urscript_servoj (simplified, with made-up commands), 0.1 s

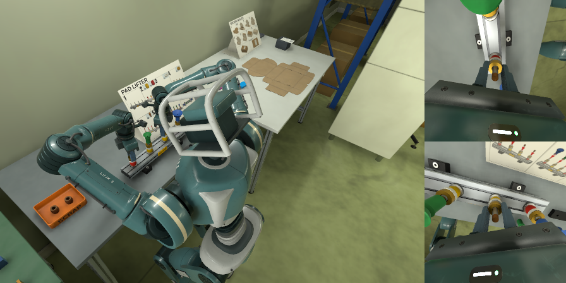R joints -59 141 63 110 -70 76 -146, 421 -157 934, 0 0 -100, 48 -88 0, 27. L joints 125 16 -121 102 -59 67 142, 417 42 934, 0 0 -100, -95 30 0, 27. Torso joints 310. Base. Camera -224 419 1734, 38 -60 -71, -80 -59 7
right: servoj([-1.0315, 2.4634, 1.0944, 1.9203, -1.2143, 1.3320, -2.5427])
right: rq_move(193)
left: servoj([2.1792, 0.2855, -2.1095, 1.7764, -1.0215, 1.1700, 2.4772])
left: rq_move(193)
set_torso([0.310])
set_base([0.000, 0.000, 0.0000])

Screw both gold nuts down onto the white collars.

right: servoj([-1.0202, 2.4681, 1.0800, 1.9202, -1.2069, 1.3228, -2.4460])
right: rq_move(255)
left: rq_move(255)
set_base([0.000, 0.000, -0.0001])
